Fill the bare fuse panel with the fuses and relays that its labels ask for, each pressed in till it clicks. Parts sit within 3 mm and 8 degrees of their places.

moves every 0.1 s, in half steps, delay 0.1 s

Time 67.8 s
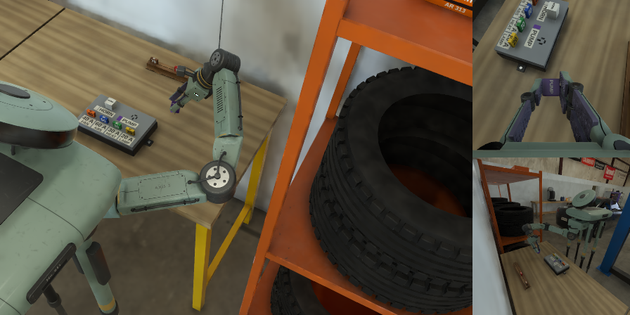C553 R473782510442581510517500599027e512757417

R404478494501526502500e498476471
R401498493499526503500e499482476
R408512492499526503500e499488478
R422526494501522502500e500492482
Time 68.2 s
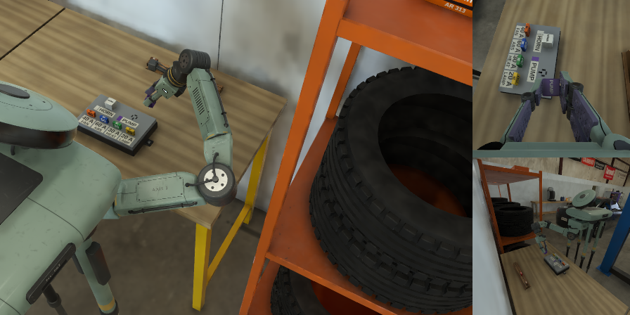C553 R453780509445581521536500593027e511753412

R443538494501516502500e500498487
R467542497500508500500e501502493
R484536499500504500500
R493528499
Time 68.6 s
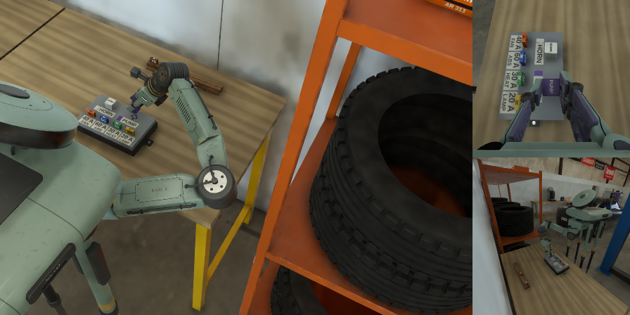C553 R444788508447581526544500590027e511752410

R500516500
hold
hold
hold
R498504501
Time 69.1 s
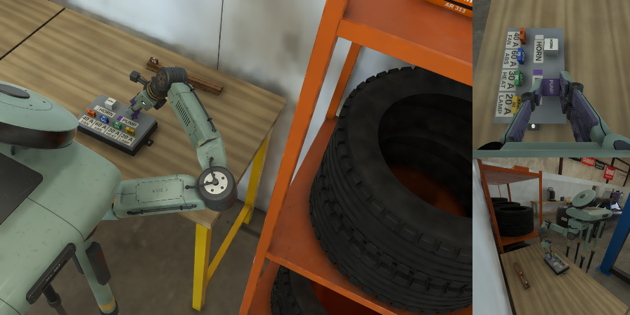C553 R444790508447581526544500590027e512754410

R498510501
R497514499
R497514499
R500518500
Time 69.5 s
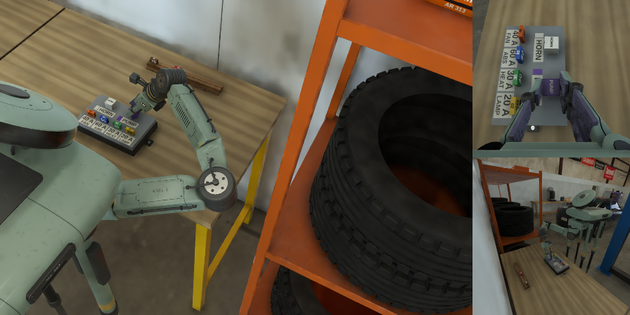C553 R443793508447581526544500590027e512755410

R501522502
R498528501
R498536501
R498542501
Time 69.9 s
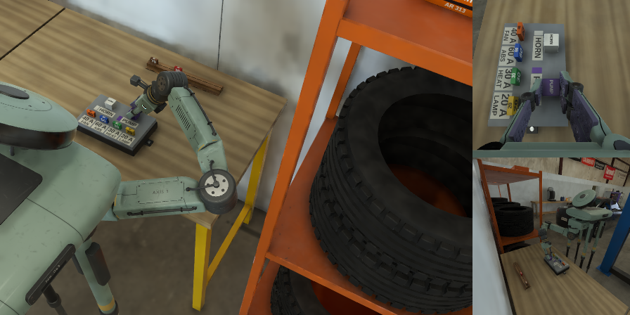C553 R444795508447580527544499590027e512757409

R498542501
R498538501
R498532501
R500504504500500500500
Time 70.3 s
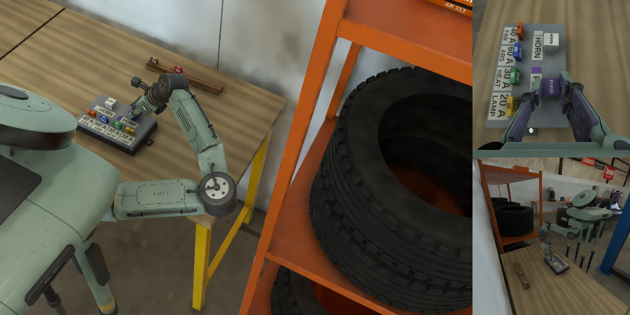C553 R444795508445579528544499590027e512758409

hold
hold
hold
hold
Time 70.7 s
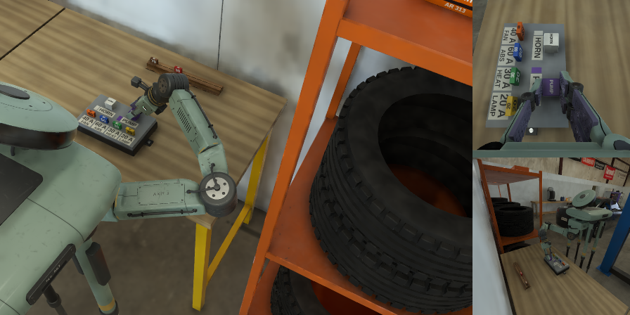C553 R444795508445579527544499590027e512758409

R501504502
R501502502
hold
R501506502496500497500
R501508502495500496500
R501504502
R501500502
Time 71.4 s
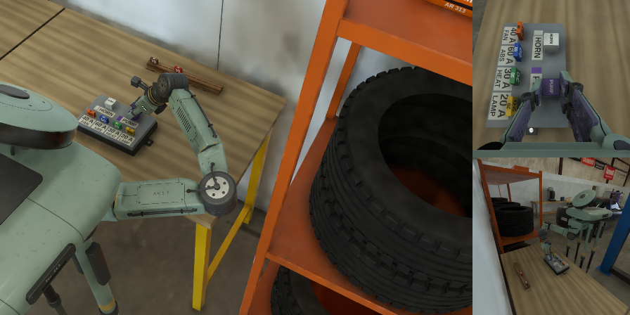C553 R444795508446580527544499590027e512758409

R501498502
hold
hold
R502498499497500499510
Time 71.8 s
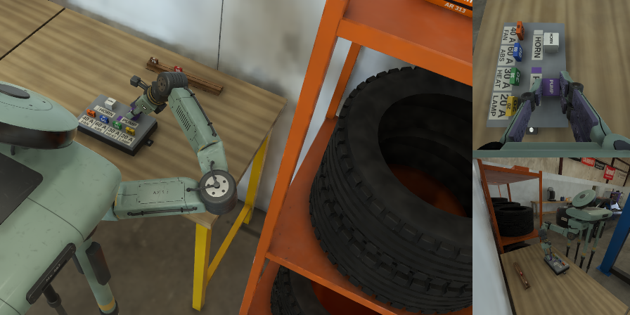C553 R444795508447580526544500590027e512757410

R502498499497500499509
hold
hold
hold
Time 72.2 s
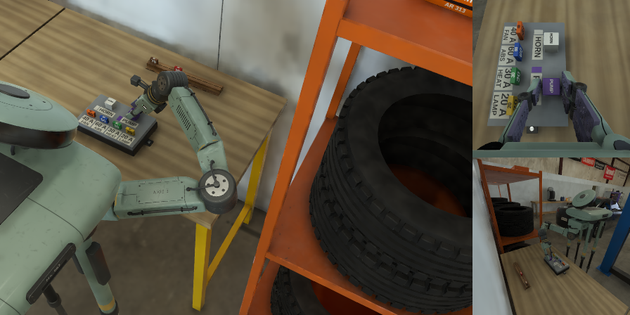C553 R444795508447581526544500590036e512757410

hold
R500494500500500500505
R500482500
R500462500500500500534e496474500
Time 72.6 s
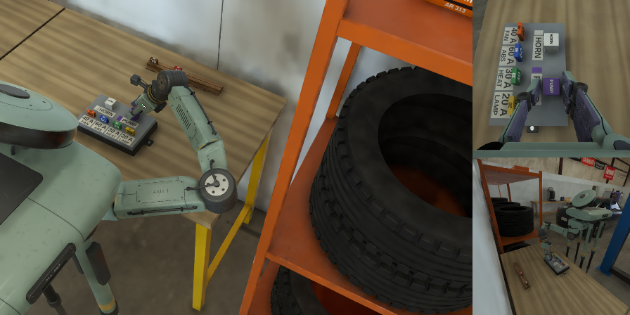C553 R444793508447581526544500590039e512756410

R502440499e494466501
R505426497
R512426496
R519442492
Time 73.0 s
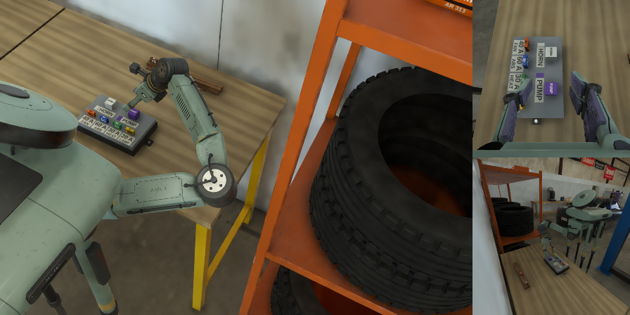C553 R445778507447581526544500590070e511749410

R528468485
R530488484
R526498489500500500500
R513500495
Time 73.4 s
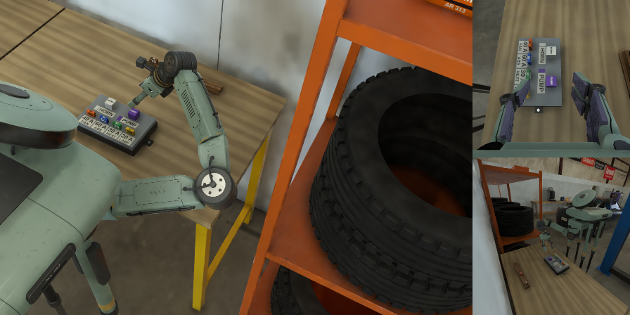C553 R451773505447581526544500590070e511749406

hold
hold
hold
hold
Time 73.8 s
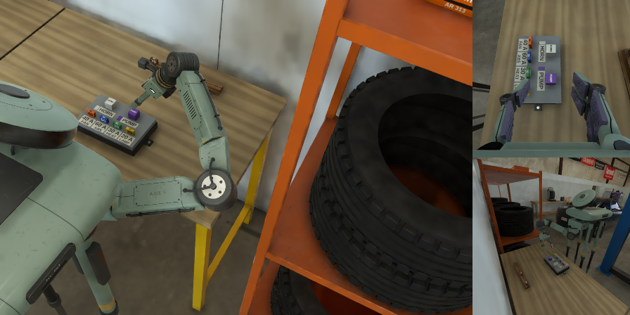C553 R452773504447581526544500590070e511750406

hold
hold
hold
hold
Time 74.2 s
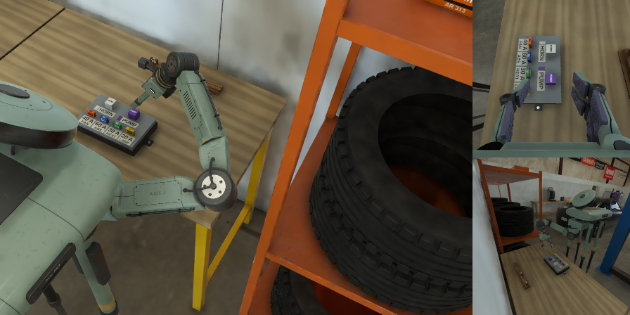C553 R452774504447581526544500590070e511750406

done
